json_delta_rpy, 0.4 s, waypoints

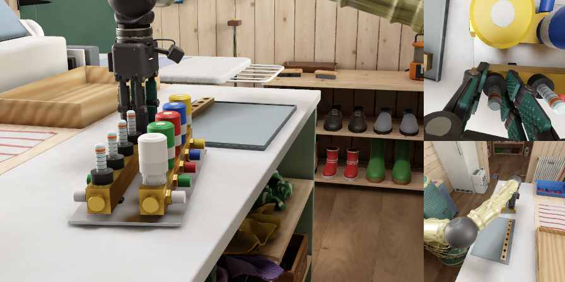R 772 106 70, 0 0 -100, 17 99 0, 28. Camera 471 1144 350, 15 -95 -28, -99 -15 -2

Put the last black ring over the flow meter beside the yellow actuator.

{"arm": {"position": {"x": -0.8, "y": 0.1, "z": -0.2}, "rotation": {"roll": 0.1, "pitch": 0.5, "yaw": 0.0}, "grip": 0.35}}
